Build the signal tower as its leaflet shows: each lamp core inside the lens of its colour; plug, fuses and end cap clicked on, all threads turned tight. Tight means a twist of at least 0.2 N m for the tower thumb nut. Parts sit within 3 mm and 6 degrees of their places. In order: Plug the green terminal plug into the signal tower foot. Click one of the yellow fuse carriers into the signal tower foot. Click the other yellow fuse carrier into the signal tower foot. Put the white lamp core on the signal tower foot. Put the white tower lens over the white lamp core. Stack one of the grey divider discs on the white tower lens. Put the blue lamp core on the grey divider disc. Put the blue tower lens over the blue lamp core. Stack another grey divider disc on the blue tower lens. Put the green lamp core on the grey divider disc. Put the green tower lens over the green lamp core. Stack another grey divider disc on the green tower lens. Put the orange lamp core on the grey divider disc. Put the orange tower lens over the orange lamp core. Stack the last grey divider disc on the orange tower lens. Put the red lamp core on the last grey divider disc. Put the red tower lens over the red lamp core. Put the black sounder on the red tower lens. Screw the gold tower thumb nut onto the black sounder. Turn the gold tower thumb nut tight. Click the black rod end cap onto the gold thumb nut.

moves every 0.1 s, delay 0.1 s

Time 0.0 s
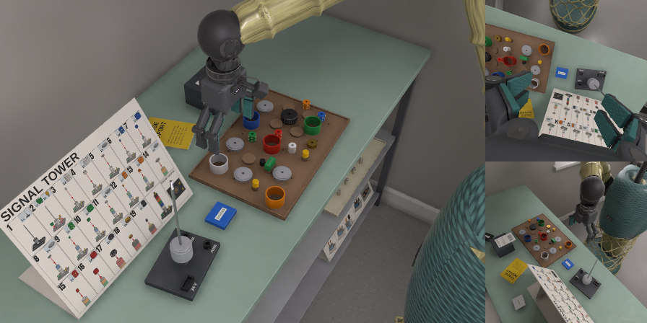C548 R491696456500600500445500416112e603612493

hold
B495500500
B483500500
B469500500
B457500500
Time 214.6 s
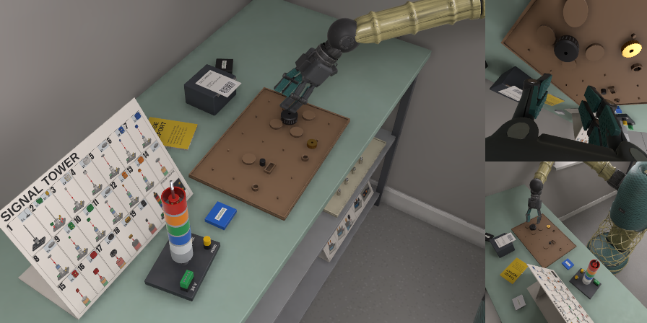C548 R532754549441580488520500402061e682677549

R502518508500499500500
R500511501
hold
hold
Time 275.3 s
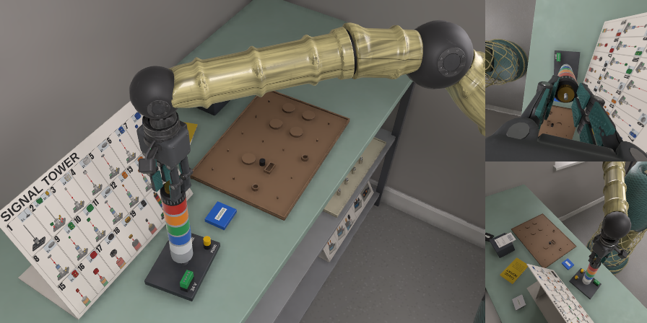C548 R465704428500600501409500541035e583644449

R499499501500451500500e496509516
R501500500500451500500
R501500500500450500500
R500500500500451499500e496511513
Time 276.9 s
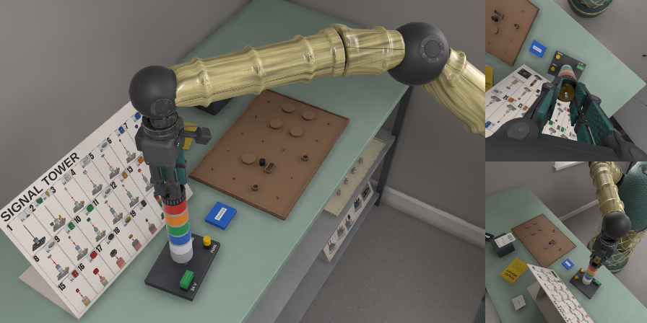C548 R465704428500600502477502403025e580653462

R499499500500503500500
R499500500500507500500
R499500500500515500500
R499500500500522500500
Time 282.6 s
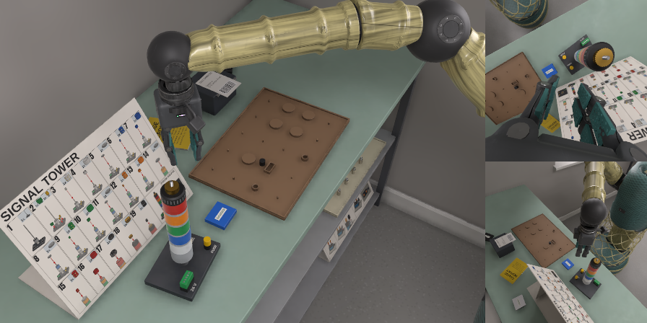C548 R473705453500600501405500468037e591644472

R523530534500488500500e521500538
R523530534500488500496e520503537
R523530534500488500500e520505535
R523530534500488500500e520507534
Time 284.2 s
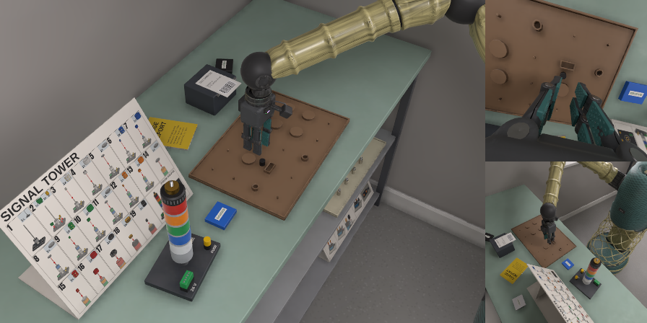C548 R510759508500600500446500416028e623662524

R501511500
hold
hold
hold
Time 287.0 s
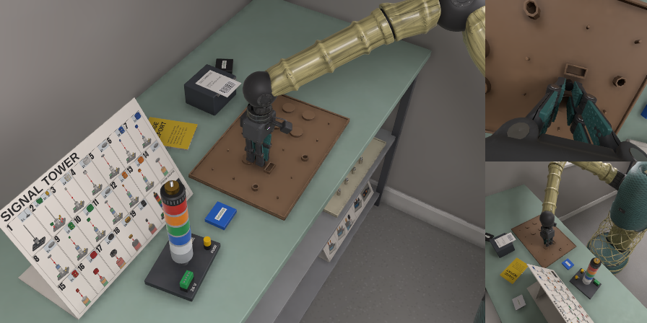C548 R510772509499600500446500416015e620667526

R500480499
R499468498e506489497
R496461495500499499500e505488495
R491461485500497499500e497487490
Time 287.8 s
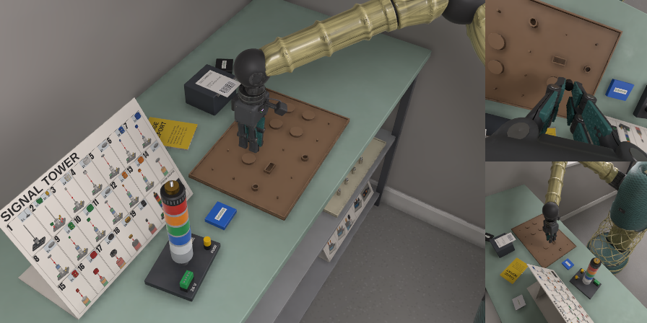C548 R503746498500600500452500413015e616657516

R477467463500494500500e480491476
R477466462500494500500e479491475
R477466462500494500500e479492474
R477467463500494500500e479493473
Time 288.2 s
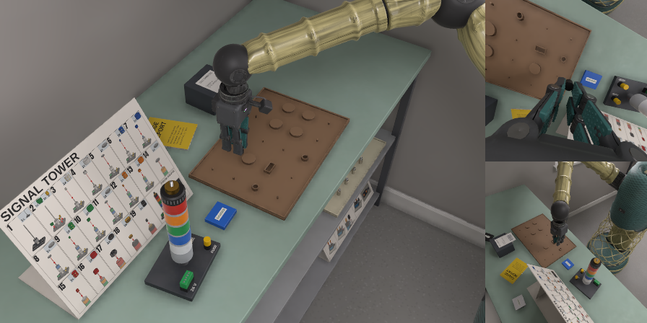C548 R493731481500600500459500409015e607653505

R477468463500494500500e479495472
R477467463500494500500
R477467463500494500500
R477468463500495501500
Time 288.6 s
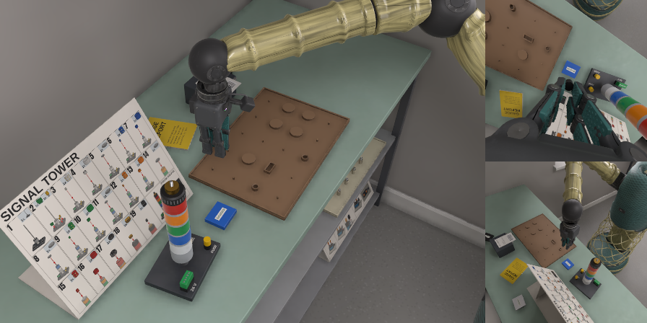C548 R483717465501600500468500405015e598650492

R477468463500495501500e478499467
R477467463500494500500e477502465
R477467463500494500500e476503461
R477468463500494500500
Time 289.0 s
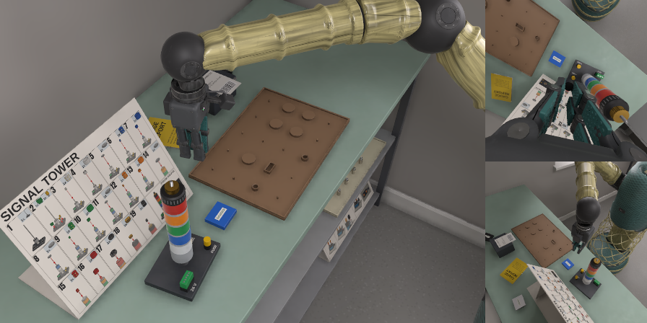C548 R472702449500600500476500403015e588650476

R477469464500494501500
R480473469500495501500
R484481475500496500500
R489495483
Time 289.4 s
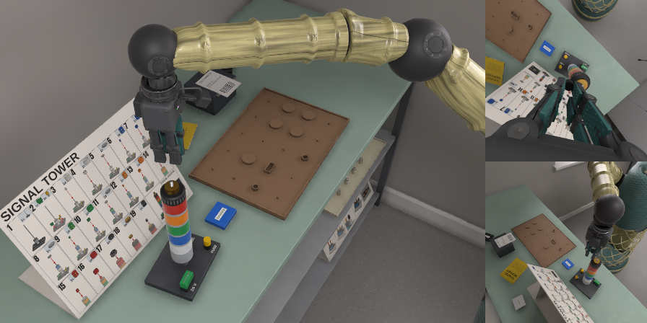C548 R463689434500600500484500401015e578653457

R493507490501499501500
R497508497
R500503500500500500500
R500500500
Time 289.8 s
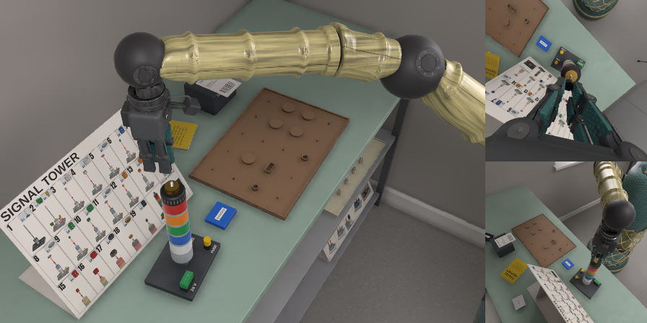C548 R461691430500600500486500401015e577655454

hold
hold
R502505497
R504510495501500501500e503498509
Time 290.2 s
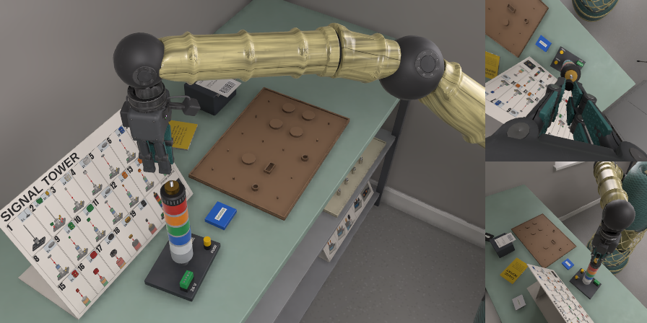C548 R461691430500600500486500401015e577655454

R503510496
R502508498
R501508498
R500509499
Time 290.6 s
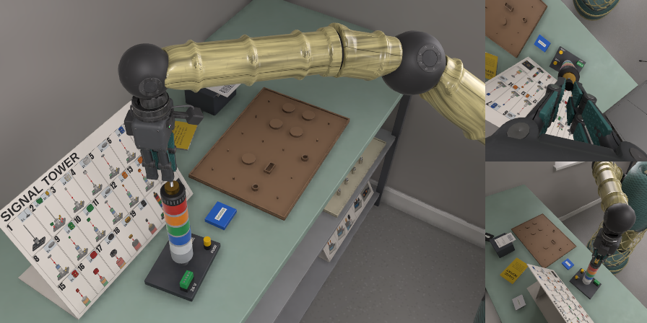C548 R462695429499600501486501401015e578655457

R500509500
R500509500
R500508500
R500508500
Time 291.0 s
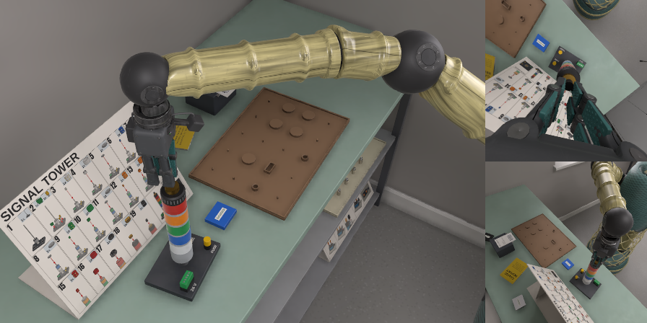C548 R462699429499600501486501401015e578655458

R500507500
hold
R500504500
R500501500
R500498500
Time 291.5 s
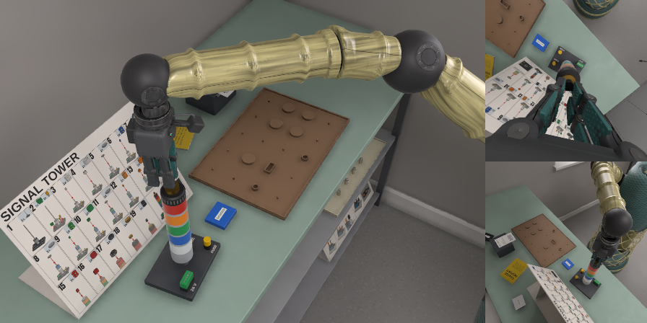C548 R462699429499600501486501401015e578655458

R500495500
hold
hold
R500495500500500500512
hold
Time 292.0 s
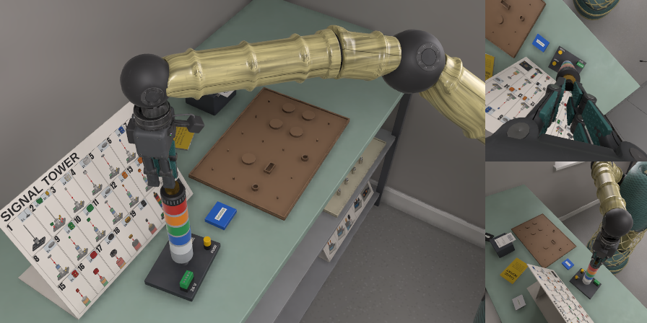C548 R462699429499600501486501401020e578655458

hold
hold
hold
hold
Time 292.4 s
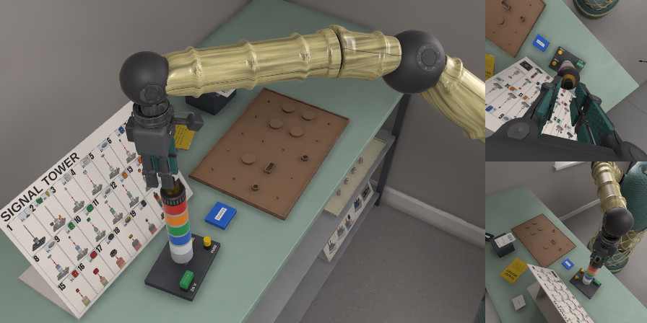C548 R462698429499600501486501401027e578655458

hold
R500491500
R502482500500500500506
R508475499
R516472499500500500514e511485506
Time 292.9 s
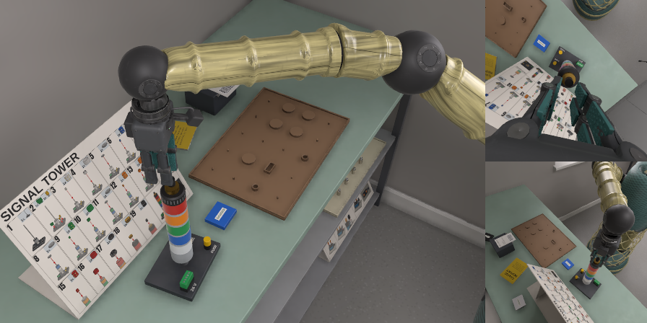C548 R462693429499600501486501401033e579652456

R525475500e519480516
R532481501500500500512e526475522
R535484500e528475522
R534485499500500500506e527478520
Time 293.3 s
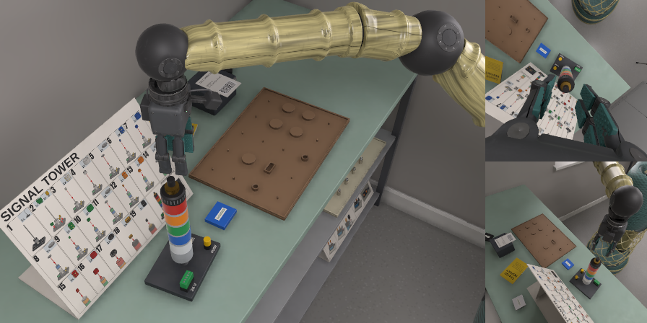C548 R474683429499600501486501401055e589642465

R527489499e521484515
R519493500
R509497500
hold
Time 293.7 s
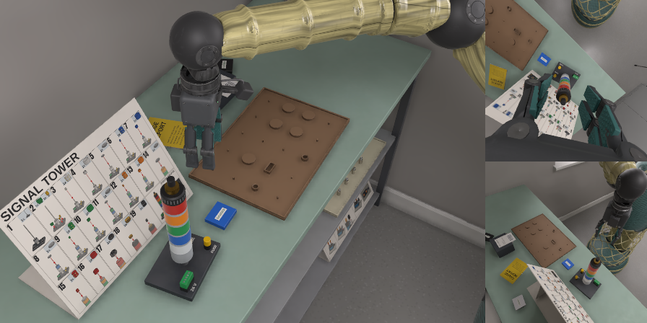C548 R484679429499600501486501401060e597637470

hold
R500500500
hold
hold
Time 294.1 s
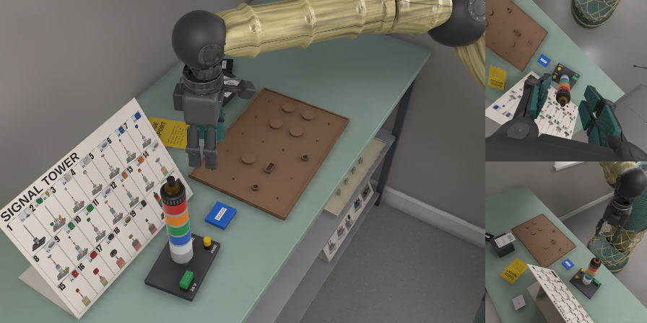C548 R484679429499600501486501401060e597637470

R501500501
hold
hold
hold
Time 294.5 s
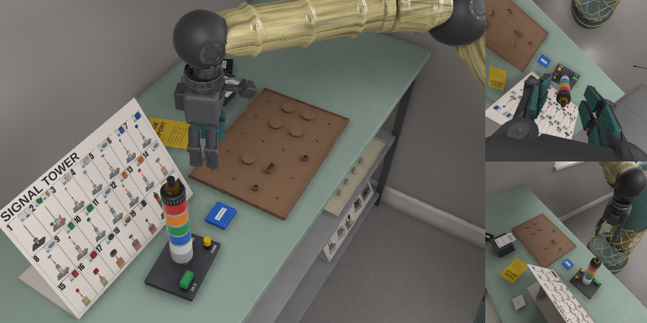C548 R485679429499600501486501401060e597637470

hold
hold
hold
hold
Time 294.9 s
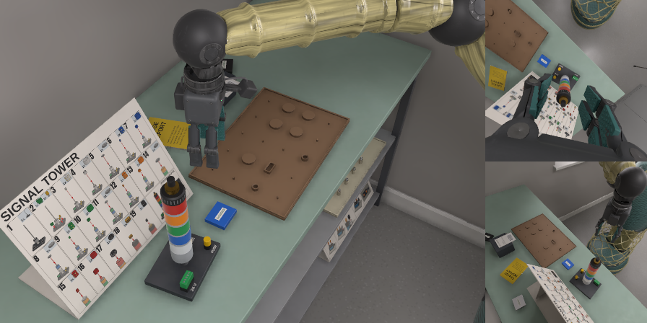C548 R484679429499600501486501401060e597637470

hold
hold
hold
hold
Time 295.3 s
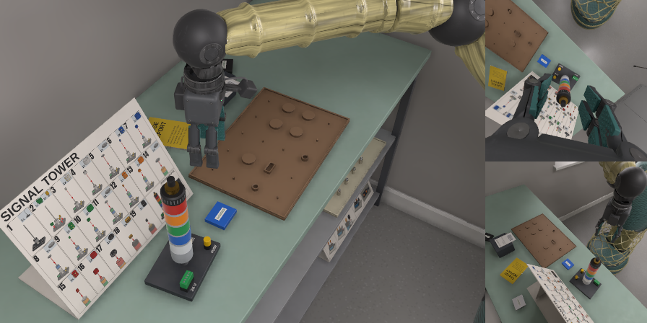C548 R484679429499600501486501401060e597637470

done
